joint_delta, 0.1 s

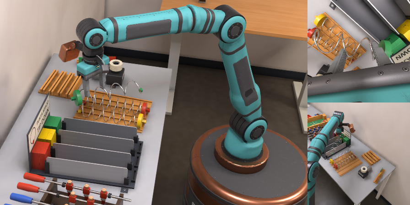R joints -45 19 71 1 94 71, 608 541 1008, -6 -4 -100, 44 90 -6, 60. Base. Camera 51 1907 2013, 20 -79 -58, -95 -30 9

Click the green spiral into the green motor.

R502516474539499606489 B500500500
